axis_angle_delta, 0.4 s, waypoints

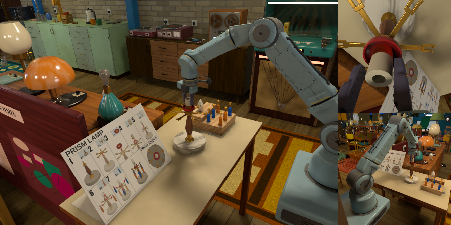R 648 -56 248, -1 0 -100, -93 37 0, 41. Camera 114 850 760, 52 -71 -47, -82 -56 -6

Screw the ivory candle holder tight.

position: 0.0 -0.9 0.0; rotation: 0.00 0.01 1.00 27.8
